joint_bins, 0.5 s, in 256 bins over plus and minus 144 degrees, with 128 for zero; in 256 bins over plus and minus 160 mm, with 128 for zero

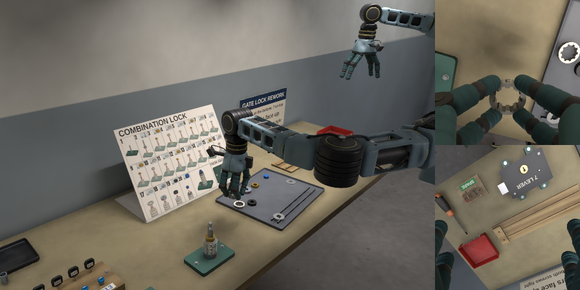R joints 146 33 -125 82 134 -98 -26, 471 -198 379, 0 0 -100, 45 90 0, 112, tips 19 -66 131, 19 66 131, -19 66 131, -19 -66 131. L joints 86 75 -86 83 -91 90 -62, 477 476 122, 0 0 -100, 33 -95 1, 12, tips 19 14 130, 19 -14 130, -19 -13 130, -19 13 130. Torso joints 656. Base. Camera -143 1153 660, 66 -64 -39, -69 -72 2

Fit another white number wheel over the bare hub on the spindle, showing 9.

128 128 128 128 128 128 128 255 128 128 128 128 128 128 128 128 128 128 128 128 128 134 130 116 127 130 79 0 128 128 128 128 128 128 128 128 128 128 128 128 128 128 128 128
